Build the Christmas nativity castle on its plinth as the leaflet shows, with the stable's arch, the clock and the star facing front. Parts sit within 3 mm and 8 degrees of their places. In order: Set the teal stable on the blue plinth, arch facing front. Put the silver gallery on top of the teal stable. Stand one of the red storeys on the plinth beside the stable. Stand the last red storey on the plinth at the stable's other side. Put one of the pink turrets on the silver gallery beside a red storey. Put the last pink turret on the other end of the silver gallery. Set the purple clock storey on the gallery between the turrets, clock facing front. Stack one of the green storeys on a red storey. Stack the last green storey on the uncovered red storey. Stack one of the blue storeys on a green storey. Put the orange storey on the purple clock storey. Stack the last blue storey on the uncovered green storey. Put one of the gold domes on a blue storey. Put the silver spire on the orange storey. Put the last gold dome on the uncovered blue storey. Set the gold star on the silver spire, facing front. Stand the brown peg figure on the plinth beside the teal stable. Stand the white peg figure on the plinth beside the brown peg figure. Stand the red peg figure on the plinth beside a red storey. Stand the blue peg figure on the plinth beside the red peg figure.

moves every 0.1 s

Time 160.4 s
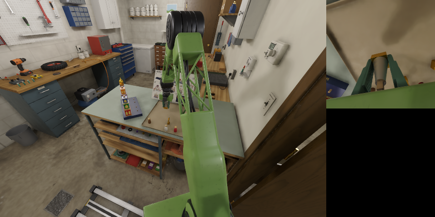C538 R506659460500600500595500469035e520509385 E486538

R465470512500489500500
R460466513500488500500
R459467513500488500500
R458468511500488500500
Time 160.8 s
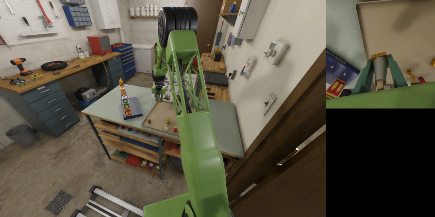C538 R490645465500600500599499486035e512506380 E486538

R457469510500489501500
R455471509500489501500
R455472507500490500500
R453473506500490500500
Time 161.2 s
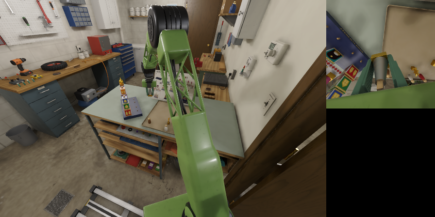C538 R473634468500600500600500501035e503506377 E486538

R453474505500490500500
R452475503500491500500
R451477502500492501500
R451477501500492501500
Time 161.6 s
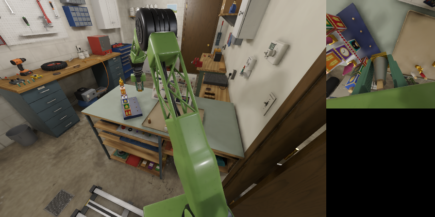C538 R450621470500600500599500516035e493508375 E486538

R451477501501492500500
R451477501501491500500
R451479501500491500500
R452481501500492501500
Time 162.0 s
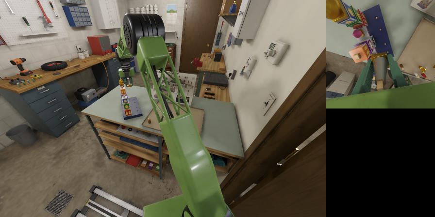C538 R429611470501600500596499529035e482512375 E486538

R455486500500493501500
R472500500500495500500
R488514501
R498512501
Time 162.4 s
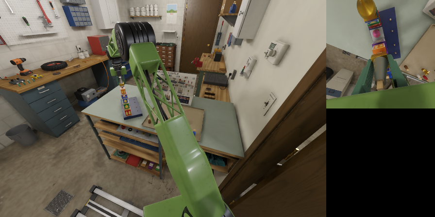C538 R416611470500600500593499536035e475517376 E486538

hold
hold
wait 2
R500504499
R499508499
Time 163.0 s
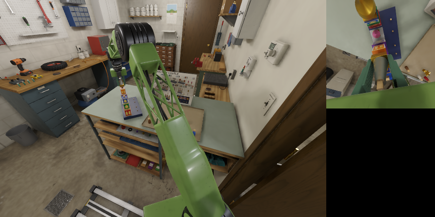C538 R416612470500600500593500536035e475517376 E486538

R499509500
R500507500
R500507500
R500507500
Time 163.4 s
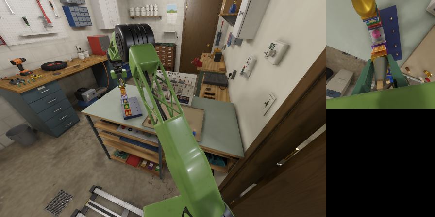C538 R415616470500600500593500536035e474518377 E486538

R500505500
hold
hold
hold
R500500500500500500513
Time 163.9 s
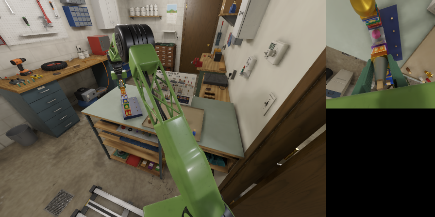C538 R416617470500600500593500536035e474518377 E486538

hold
hold
hold
hold
hold
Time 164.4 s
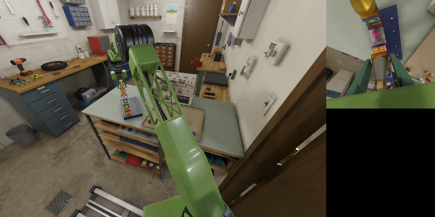C538 R416617470500600500593500536048e474518377 E486538

R500494500
R500483500
R500469500
R500456500
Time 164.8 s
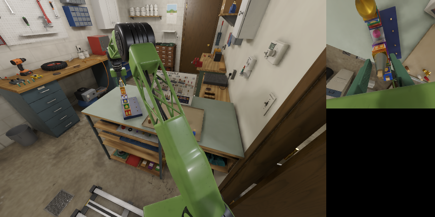C538 R416610470500600500593500536048e475517376 E486538

R506453497500501500507
R517459493500503500500
R530477489500505500500
R541501485500506500500
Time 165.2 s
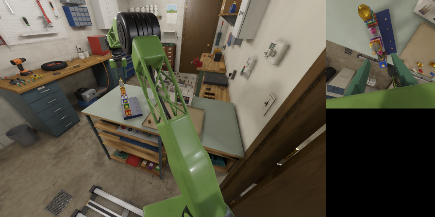C538 R422594467500600500595500532055e481509370 E486538

R548516483500507500500
R549520482500508500500
R549521481499508500500
R548521481499508500500
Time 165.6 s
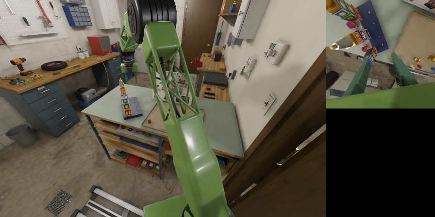C538 R443602460500600500598500521055e494499363 E486538

R549521482500508500500
R548520482500507499500
R548520481500507499500
R548520482500508500500
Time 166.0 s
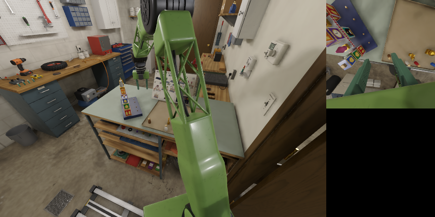C538 R462610453500600500599500511055e504492358 E486538

R549520481500508500500
R549521482499508500500
R548521482499508499500
R548521482500507499500
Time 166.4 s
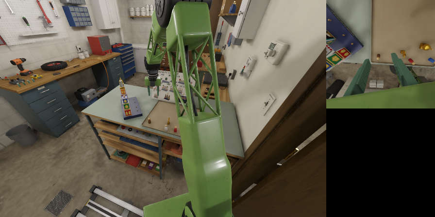C538 R486620444500600500600500497055e514489355 E486538

R548520481500507500500
R549520481500508500500
R549521482500508499500
R548520482500508499500
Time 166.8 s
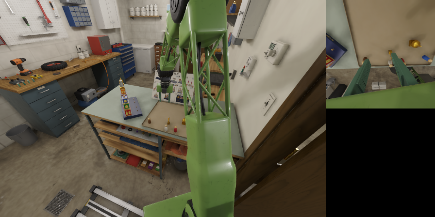C538 R507629436500600501599500486055e524486353 E486538

R548520482499508500500
R548521482499507500500
R548521482500507500500
R548520481500508499500
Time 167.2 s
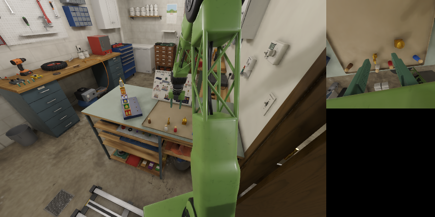C538 R528638428499600500597501475055e534486354 E486538

R545520483500507499500
R538521486500506500500
R526521490500504500500
R511521496
